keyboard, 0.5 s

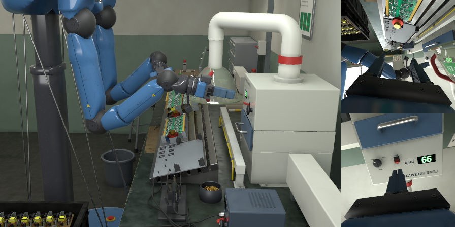R 208 325 1357, 98 20 -4, 4 0 100, 2. L -16 375 1587, 17 48 -86, 96 -28 3, 68. Base. Camera 608, 0 28 96, 100 0 0

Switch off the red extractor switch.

R> d41 f8 s2 e1 z4
